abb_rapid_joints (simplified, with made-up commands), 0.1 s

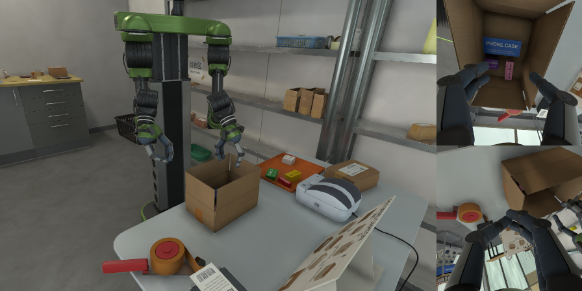R joints 13 4 135 -11 -106 -105, 509 -273 257, 45 38 -81, -20 92 33, 0, tips 0 -4 144, 12 3 146, -12 6 146. L joints -32 30 95 -27 -93 -145, 592 -44 234, 0 0 -100, 98 21 0, 68, tips 0 43 146, 12 -42 147, -12 -42 146. Torso joints 558. Base. Camera 1298 -577 666, -76 52 -39, 55 84 4
T_ROB_R: MoveAbsJ [13.0,4.1,134.6,-11.1,-105.6,-105.3], v10, fine, tool0;
T_ROB_R: g_MoveTo 0.0;
T_ROB_R: Set_thumb [0.0,-4.3,144.2];
T_ROB_R: Set_index [11.5,3.5,146.4];
T_ROB_R: Set_middle [-11.5,5.9,145.9];
T_ROB_L: MoveAbsJ [-32.4,29.6,95.4,-27.1,-93.4,-144.6], v10, fine, tool0;
T_ROB_L: g_MoveTo 67.7;
T_ROB_L: Set_thumb [0.0,43.1,145.7];
T_ROB_L: Set_index [11.5,-41.8,146.6];
T_ROB_L: Set_middle [-11.5,-41.7,146.3];
Set_torso [558.4];
Set_base [0.0,0.0,0.0];

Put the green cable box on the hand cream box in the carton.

T_ROB_R: Set_thumb [0.0,-3.3,144.1];
T_ROB_R: Set_index [11.5,2.2,145.5];
T_ROB_R: Set_middle [-11.5,5.8,145.9];
T_ROB_L: MoveAbsJ [-26.3,21.7,108.4,-25.1,-96.7,-149.8], v600, fine, tool0;
T_ROB_L: g_MoveTo 68.6;
T_ROB_L: Set_thumb [0.0,42.8,145.7];
T_ROB_L: Set_index [11.5,-42.3,146.6];
T_ROB_L: Set_middle [-11.5,-42.2,146.3];
Set_base [0.0,0.1,0.0];
